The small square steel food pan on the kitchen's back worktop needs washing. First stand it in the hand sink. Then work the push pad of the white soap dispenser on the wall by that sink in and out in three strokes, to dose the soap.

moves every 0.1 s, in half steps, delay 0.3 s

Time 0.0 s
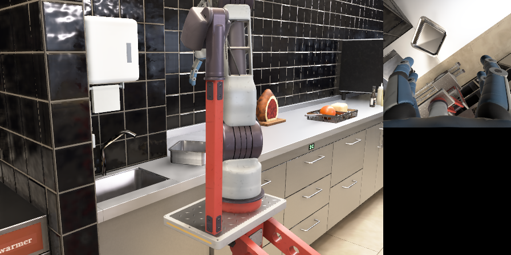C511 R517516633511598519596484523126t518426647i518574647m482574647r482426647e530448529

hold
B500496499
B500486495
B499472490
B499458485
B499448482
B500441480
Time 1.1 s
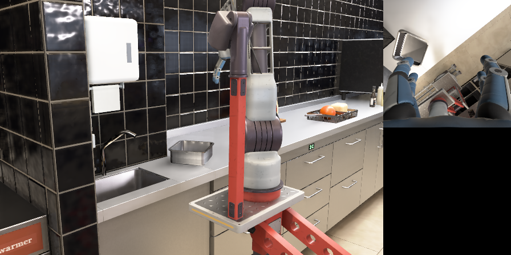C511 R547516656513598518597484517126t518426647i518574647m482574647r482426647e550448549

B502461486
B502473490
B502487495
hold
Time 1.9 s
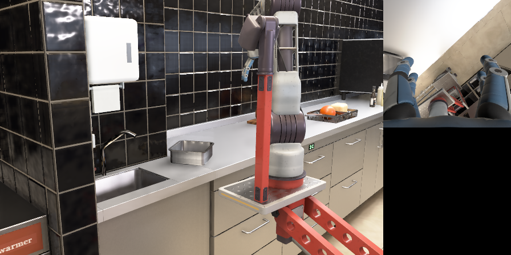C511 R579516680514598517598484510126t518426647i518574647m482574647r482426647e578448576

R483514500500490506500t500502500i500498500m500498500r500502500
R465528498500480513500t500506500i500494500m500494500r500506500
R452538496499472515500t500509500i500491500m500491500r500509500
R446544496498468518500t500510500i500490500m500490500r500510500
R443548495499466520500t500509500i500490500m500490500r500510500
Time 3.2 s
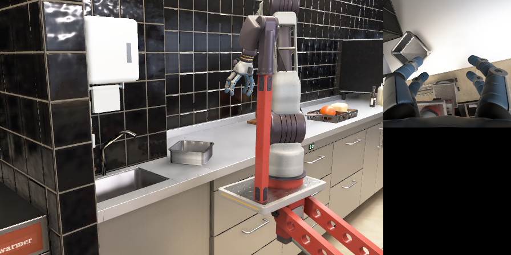C511 R552537678477596515582511557085t518446647i518548647m482548647r482452647e577448579

R437552491503466520500t500509500i500495500m500495500r500505500
R435554491503466520500t500509500i500495500m500495500r500505500
R435554491503466520500t500510500i500496500m500496500r500504500
R437554491503466520500t500505500
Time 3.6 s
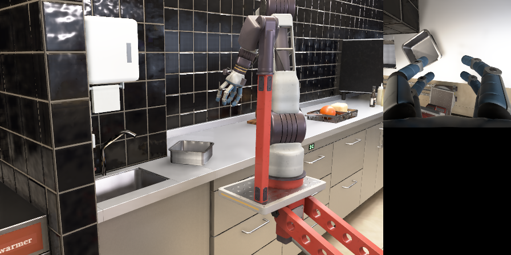C511 R538548676461592508562520576061t518457647i518534647m482534647r482466647e575450587

R436556489505466519500t500505500
R435556490506466521500t500505499i500492498m500492498r500508498
R436554489506468521500t500503500i500500499m500500499r500500499
R445548490504472518500t500501500
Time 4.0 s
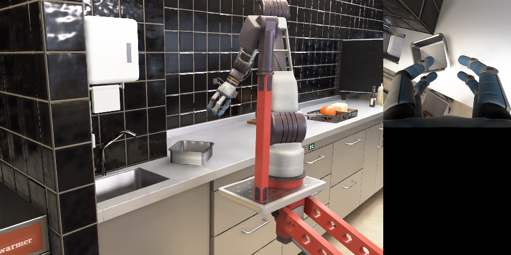C511 R524559674447585498538526589045t518468647i518529647m482529647r482471647e572454597

R457536492504478516500i500503501m500503501
R477520496
R493508498501496504500
hold
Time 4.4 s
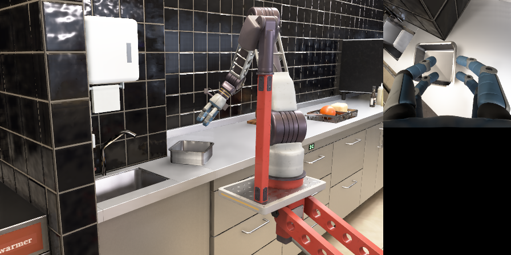C511 R510570671438577487512526596039t518472647i518527646m482527646r482473646e567460610

hold
R492528501500502500500t500502500i500498500m500498500r500501501
R482558502t500502499i500497499m500497499r500502500
R474580503t500508498i500488497m500488497r500511498
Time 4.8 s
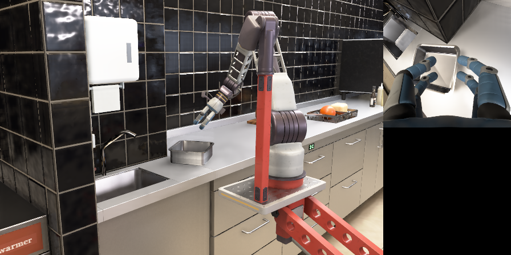C511 R507573671435575485506525597040t518472647i518528647m482528647r482471646e565462613

R472582504500502500500t500501500i500499500m500499500r500502500
R469574507
R471560508t500499501i500501501m500501501r500499501
R473552508t500502500i500497500m500497500r500503500
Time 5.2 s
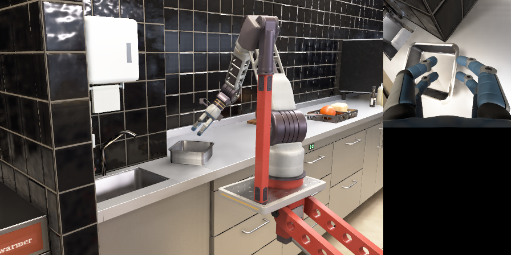C511 R504583671435575485506525597032t518475646i518524646m482524646r482475646e562467619

R477544506t500511497i500483495m500483495r500517495
R485526505t500502500i500499500m500499500r500502500
hold
hold
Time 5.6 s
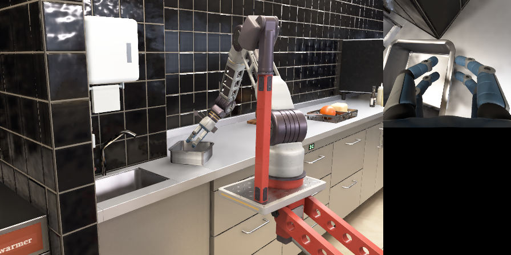C511 R497598672435575485507525596031t518476646i518523646m482523646r482476646e556475628

Rt500500501i500500501m500500501r500500501
Rt500504500i500496500m500496500r500504500
Rt500505500i500496500m500496500
Rt500505500i500496500m500496500r500505500
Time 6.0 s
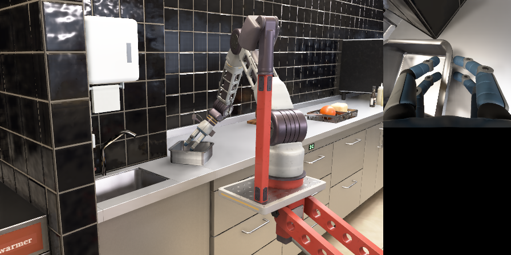C511 R496601673435575486507525597026t518478646i518521646m482521646r482479646e555477630

Rt500505500i500496500m500496500r500504500
Rt500505500i500496500m500496500r500504500
Rt500505500i500496500m500496500r500504500
Rt500505500i500496500m500496500r500504500
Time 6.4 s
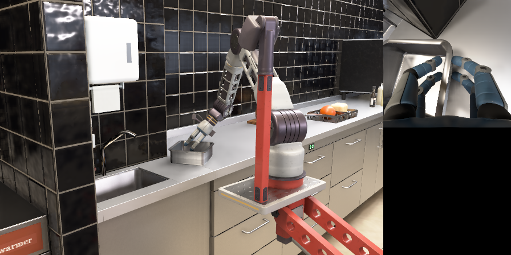C511 R496601673435575486507525597016t518484647i518516646m482516646r482484646e555477630

Rt500505500i500496500m500496500r500504500
Rt500505500i500500501m500501500r500505500
Rt500505500i500501500m500501500r500505500
Rt500503500r500505500
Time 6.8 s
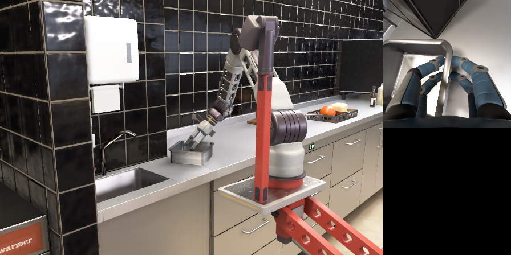C511 R496601673435575486507525597005t518491647i518512647m482512647r482489646e555477630

Rt500506497i500489496m500490497r500508497
Rt500518489i500471485m500472486r500524485
Rt500528480i500459471m500460472r500536471
Rt500530478i500457468m500458469r500539467
R500496500t500530478i500459469m500460470
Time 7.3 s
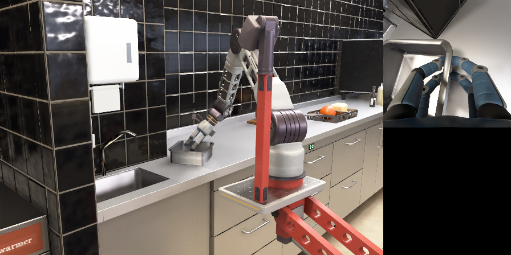C511 R496601673435575486507525597001t518495647i518512647m482512647r482495646e555477630

R500482500
R502464499i500459470r500538468
R502446499
R500442500
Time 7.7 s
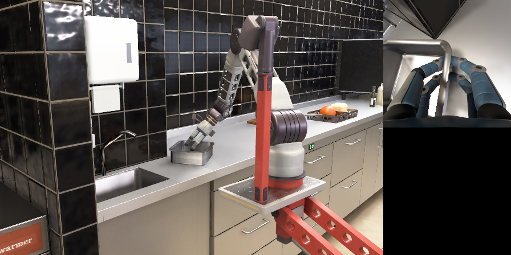C511 R495601673435575486507525597000t518496646i518509645m482509645r482496645e555477630

R500460500
R502484499
hold
hold
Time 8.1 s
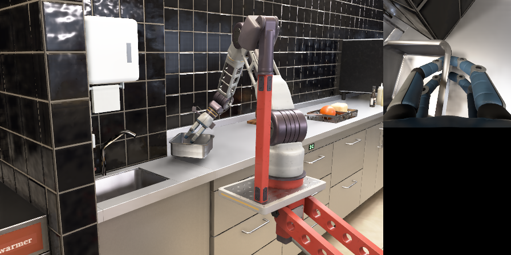C511 R495590673435575487507524597000t518496646i518508645m482509645r482496645e556472624

R500498500496500499500
hold
R497490486496506499500
R494476460496516499500
R487460435495526498500
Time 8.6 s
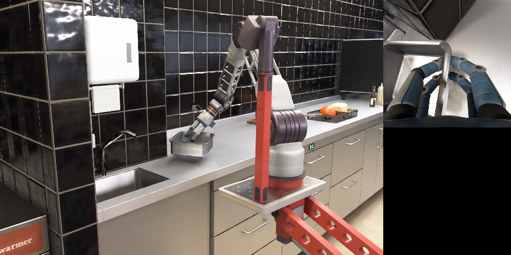C511 R496590673435575486507524597000t518496646i518508645m482509645r482496645e557471623

R482454419494532496500
R473454414494534494500
R466460417495534491500
R459468421496534489500
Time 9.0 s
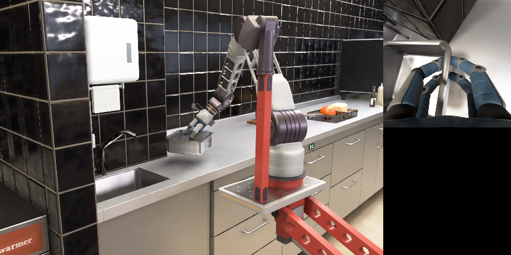C511 R494585666434575492518526595000t518496646i518508645m482509645r482496645e557465615

R455476423497532486500
R455484427499528485500
R458496430502526487500t500531477i500460471r500538469
R462506437502522489500
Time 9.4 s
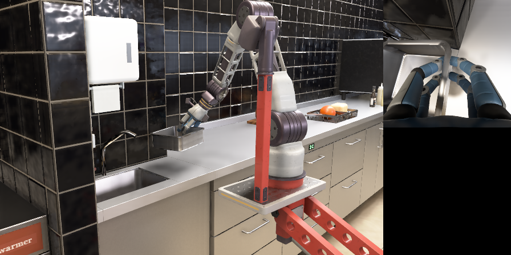C511 R487577648439579508543525587000t518496646i518508645m482509645r482496645e558454593

R464512443504518492500
R466512448503514497500
R473512454500510500500
R478510461500508500500
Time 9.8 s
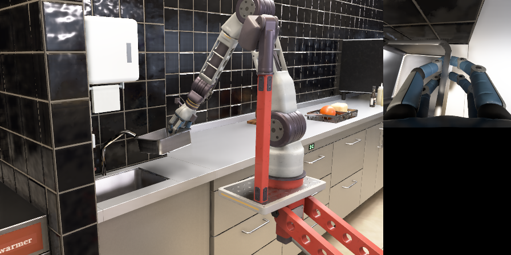C511 R479577634451585521562517577000t518496646i518508645m482509645r482496645e555451580

R480508467501504502500
R479506471499502504500
R480508473498502507500
R479510471499502509500e481504494
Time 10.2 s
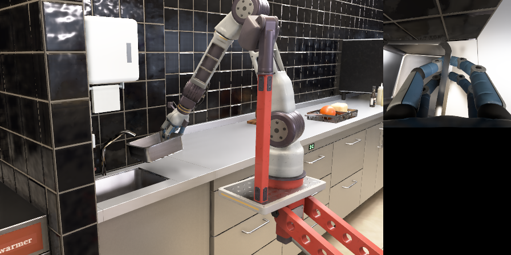C511 R473580625455585528568512572000t518496646i518508645m482509645r482496645e551452577

R475516466499500509500
R465516455498496511500
R453532453496492512500
R451526454497490514500
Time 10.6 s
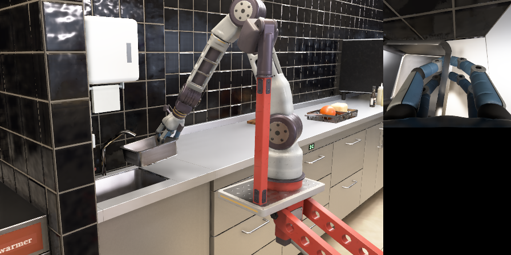C511 R468583619454583531570513571000t518496646i518508645m482509645r482496645e548454575

R445532460495488515500
R441534466493484515500
R446532475492484513500
R458526483491488512500
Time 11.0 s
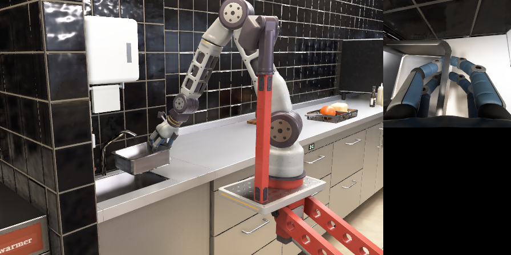C511 R460588610446580528565518574000t518496646i518508645m482509645r482496645e538456575

R476514492494492506500
hold
hold
hold
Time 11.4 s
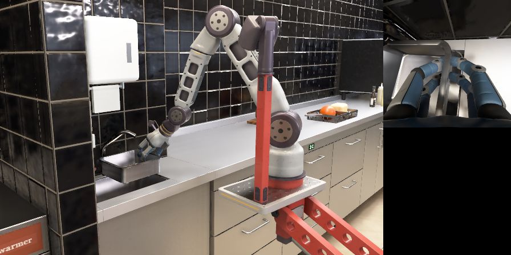C511 R448595604437575519555526579000t518496646i518508645m482509645r482496645e526463578

hold
hold
R499498498
hold
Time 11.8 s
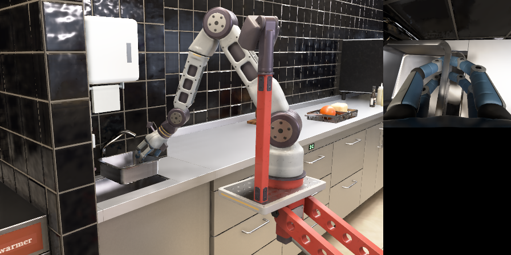C511 R447596604436575518554526580000t518496646i518508645m482509645r482496645e525463579

hold
R499500498
R495518493
R488536485
R479546478t501531476i500461472
R473544473496502501500
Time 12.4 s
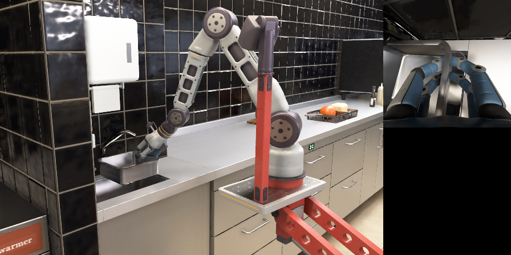C511 R447596604436575518554526580000t518496646i518508645m482509645r482496645e525464579

R469544468
R471542468
R474544469
R478548474
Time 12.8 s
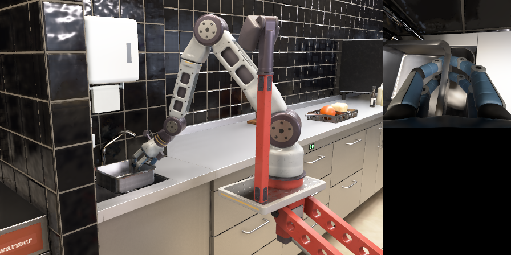C511 R443605600436575518554527580000t519496646i518508645m482509645r482496645e516470578

R482554481
R489556487
R494558494
R499558498
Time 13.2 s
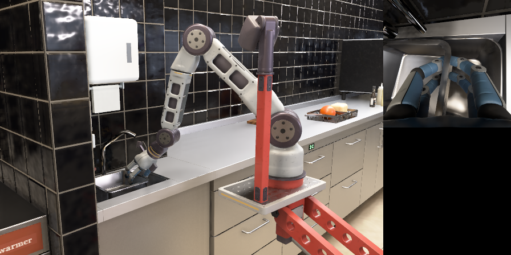C511 R437615594437575518554527580000t519496646i518508645m482509645r482496645e505478576

R500552500
R500544500500500500500t500525484i500469481m500468480r500530479
R500526500t500509495i500488495m500488495r500512494
Rt500499500i500500501m500500501r500500501
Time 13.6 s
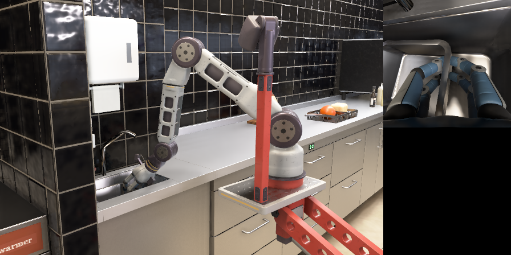C511 R435628592437575518554527580000t519496646i518508645m482509645r482496645e496489576

Ri500501500m500501500r500499500
hold
Rt500500499i500501499m500501499
Rt500498499i500502500m500502500r500498499
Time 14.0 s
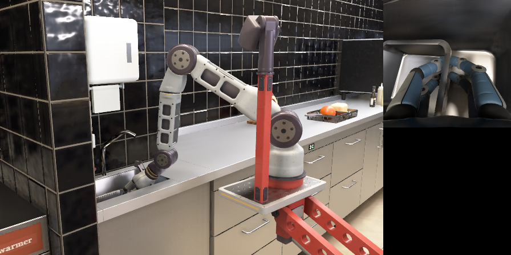C511 R435634592437575519554526580000t519494646i518509646m482510646r482495646e493494577

Rt500492500i500507501m500507501r500491500
Rt500487501i500513501m500512501r500486501
Rt500488501m500511501r500487501
Ri500506500m500506500
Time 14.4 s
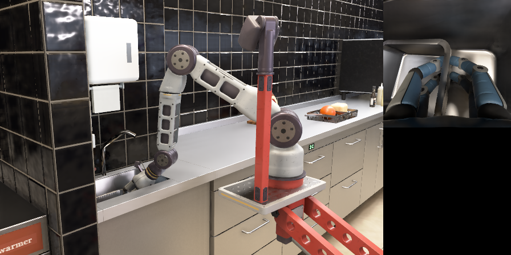C511 R435634592437575518554527580003t519492646i518511645m482512645r482493646e492494577

Ri500501500m500501500
Rm500499500
hold
Rm500499500
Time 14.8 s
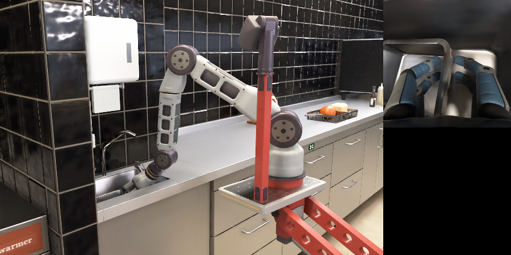C511 R435634592437575518554527580028t519479647i518523646m482523647r482479646e492494577

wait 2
R504474494
R511448490
R520430484
R525424480
R537414474
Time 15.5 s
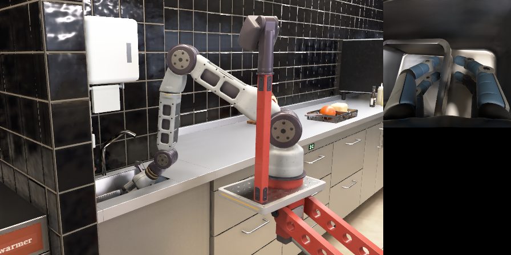C511 R436633592437575518554527580028t519478647i518522646m482522646r482478646e494493576

R544408469
R546406469500498500500
R542410468501496502500
R533418469503490503500
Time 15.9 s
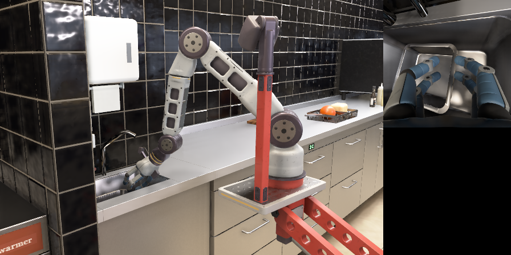C511 R441616587436575518554527580028t519478647i518522646m482522646r482478646e505478572

R522426467505484502500
R509434467508478505500
R499442467509472507500
R492448467512468509500
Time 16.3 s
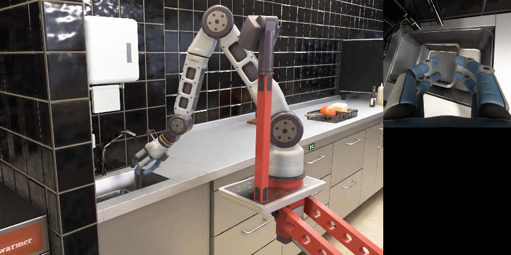C511 R450597580435574517551526582028t519478647i518522646m482522646r482478646e525462566

R490450465512466510500
R488450466512466510500
R486452467512466509500
R480454469510464509500
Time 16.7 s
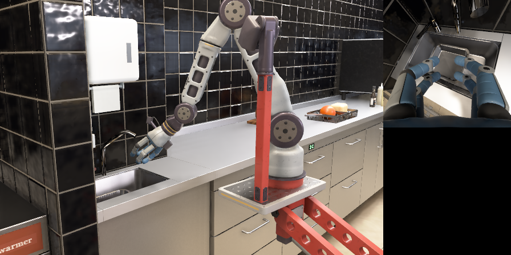C511 R450584573429570508532522592028t519478647i518522646m482522646r482478646e537455563

R470458470510464509500
R454464474512466510500
R439470477512466510500
R420478480510466509500
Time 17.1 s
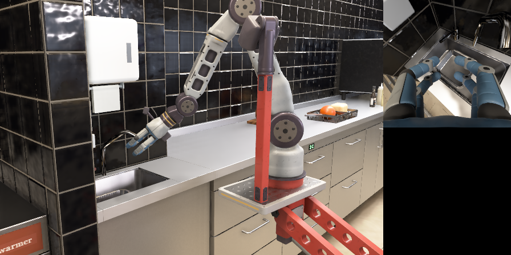C511 R447573565423564495506515599028t519478647i518522646m482522646r482478646e545452563

R411482483510468509500
R421490486509472507500
R440492492506480506500
R467496497504490505500
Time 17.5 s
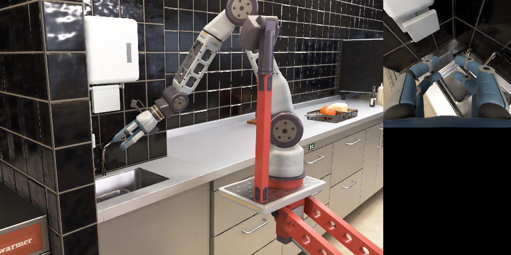C511 R434566560422560480480506598028t519478647i518522646m482522646r482478646e540454564

R489498500
hold
R500500500
R499500496
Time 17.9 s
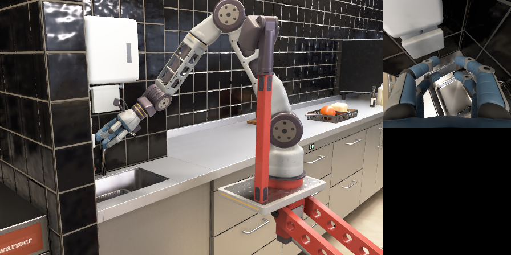C511 R421565557423558472466500594028t519478647i518522646m482522646r482478646e532458566

R488500483
R476498470
R470500464
R468500465
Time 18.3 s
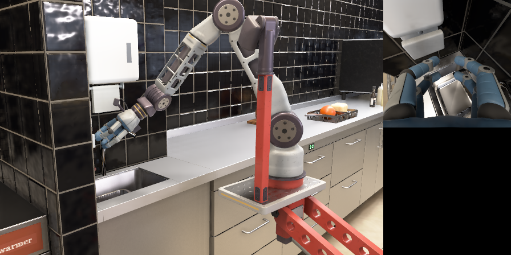C511 R421564557423557472465500594028t519478647i518522646m482522646r482478646e531458566

R469500468
R473498472
R480498480t501496502
R484498486t501492503
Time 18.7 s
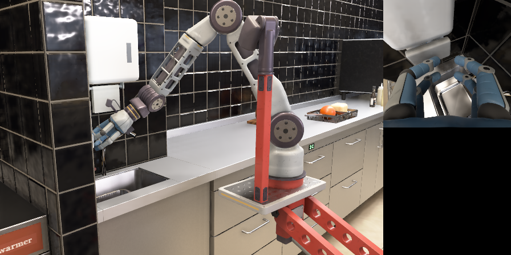C511 R415564551423557472466500594026t518480646i518522646m482522646r482478646e528460563

Rt502488504
R487498494500500500500t502486505
R497498503t502484506
R507498514t502482506
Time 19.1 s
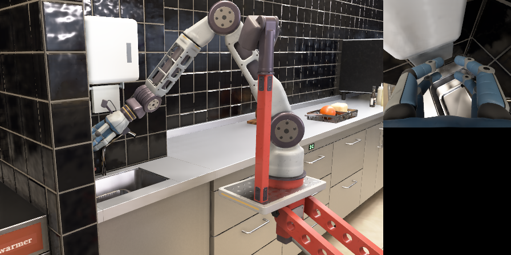C511 R413564548423557472465500594019t517487643i518522646m482522646r482478646e527461562

R518500519t503482505
R522500520t503482505
R516500514t502484504
R507500508
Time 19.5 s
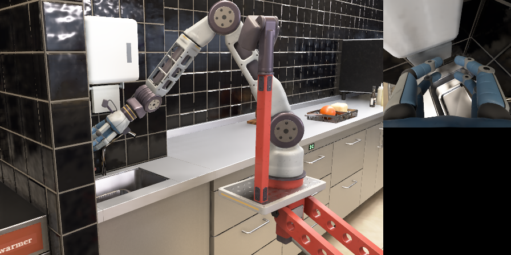C511 R414564549423557472465500594023t518484645i518522646m482522646r482478646e527460563

R503500501
R499500496t500494501
R488500485t500496500
R479500476t499497500
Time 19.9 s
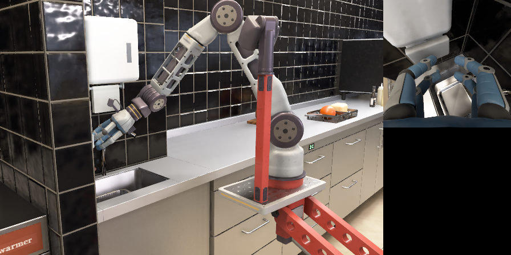C511 R417564553423557471465500594034t520473648i518522646m482522646r482478646e529459564

R473500472t499498500
R471500472t499498501
R475500477t500498501
R479500482
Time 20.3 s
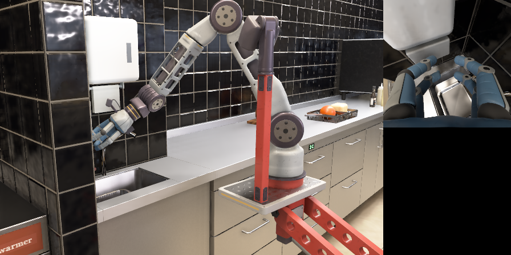C511 R415564551423557471465500594033t519473648i518522646m482522646r482478646e528460563

Rt502490504
R485500493t502487505
R494500502t502485505
R505500513t502484505
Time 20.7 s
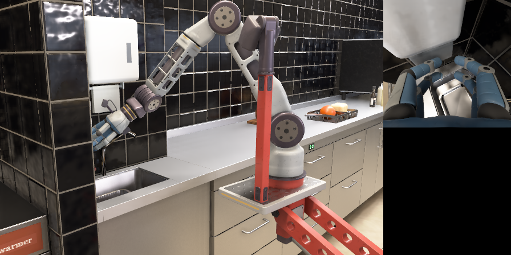C511 R413564548423557471465500594023t516483644i518522646m482522646r482478646e527461562

R515500518t503484505
R519500519t503486504
R514500514t503487503
R507500508
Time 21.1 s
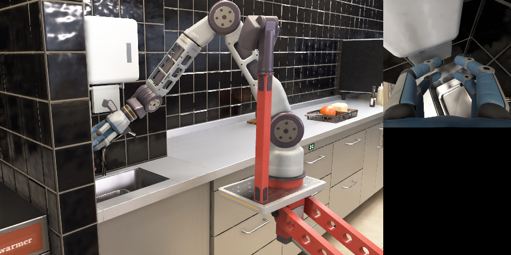C511 R414564549423557471465500594025t517481645i518522646m482522646r482478646e527460563

hold
R499498496t500494501
R489500487t500496501
R479500476t500497500
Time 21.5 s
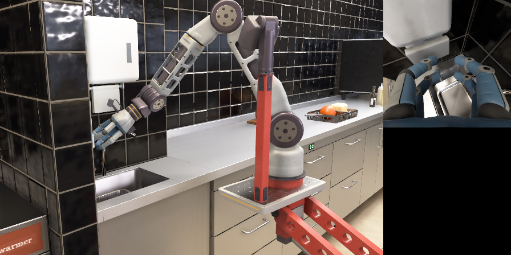C511 R417564553423557471465500594032t520474648i518522646m482522646r482478646e529459564

R475500471t499498500
R473500472t499498500
R475500477t500498501
R479500484t501494503
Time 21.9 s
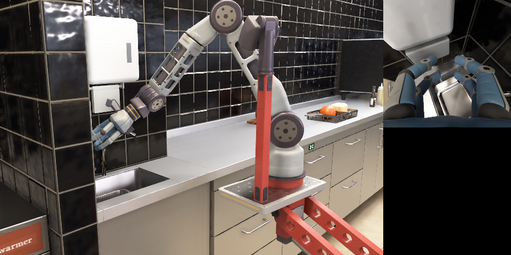C511 R415564551423557471465500594032t520474647i518522646m482522646r482478646e528460563

R483500487
Rt502488505
Rt502485506
Rt502484506
